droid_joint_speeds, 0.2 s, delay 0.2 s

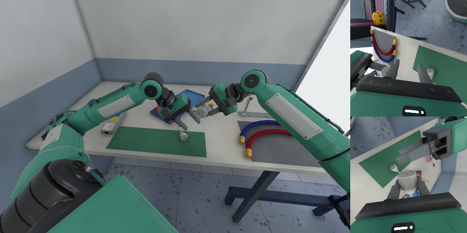R joints 81 -5 -67 71 100 -70 53, 555 277 202, -21 69 -69, -21 66 73, 44. L joints 29 68 -12 131 90 -76 84, 483 281 173, 40 -51 -76, -43 62 -65, 50. Torso joints 535. Camera 121 58 537, 60 51 -62, 64 -77 0

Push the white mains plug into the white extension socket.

[0.27, -0.12, -0.04, -0.25, 0.01, -0.23, 0.71, 0.69, -0.19, 0.18, 0.13, -0.23, 0.24, -0.04, 0.20, 0.54, 0.000]
